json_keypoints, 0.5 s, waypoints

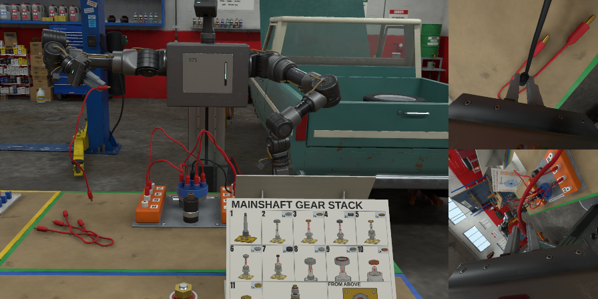R 407 -398 467, 19 84 -51, -39 -41 -82, 15. L 444 300 59, 1 16 -99, -100 5 0, 15. Base. Camera 2130 -23 697, -96 5 -26, 4 100 2
{"right": {"points": [383.4, -498.4, 528.9, 413.6, -390.7, 482.0, 399.9, -405.4, 452.8]}, "left": {"points": [443.3, 280.6, 177.5, 426.8, 301.3, 59.2, 462.0, 299.4, 59.2]}, "base": [0.0, 0.0, 0.000]}

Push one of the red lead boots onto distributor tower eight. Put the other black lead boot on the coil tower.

{"right": {"points": [383.6, -498.8, 528.8, 410.9, -394.2, 475.7, 403.1, -402.6, 459.1]}, "left": {"points": [443.6, 280.5, 178.0, 434.8, 300.6, 59.7, 454.9, 299.5, 59.7]}, "base": [-0.4, 0.0, -0.001]}
